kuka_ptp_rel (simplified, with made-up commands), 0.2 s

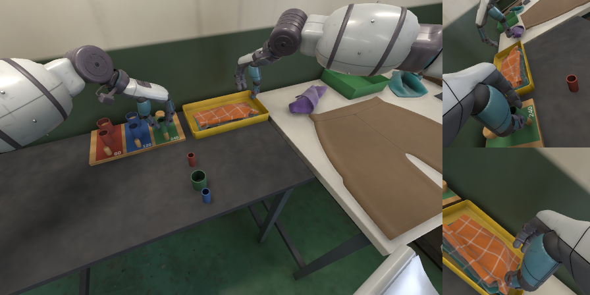R joints 113 79 -85 110 66 -56 37, 718 -461 128, 0 0 -100, 100 0 0, 52, tips 21 22 153, 30 94 154, 6 94 154. L joints 110 23 -82 87 97 -59 -30, 745 -129 98, 1 -2 -100, -3 100 -2, 13, tips 22 -39 153, 30 -72 154, 6 -72 155. Torso joints 384. Head -32 49. Camera 219 -41 531, 56 -35 -75, -52 -85 0

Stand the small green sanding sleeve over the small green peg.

R: GRIP(52.2)
L: PTP_REL {A1 -0.25, A2 -0.01, A3 -0.05, A4 -0.04, A5 -0.17, A6 0.15, A7 -0.10}
L: GRIP(0.3)
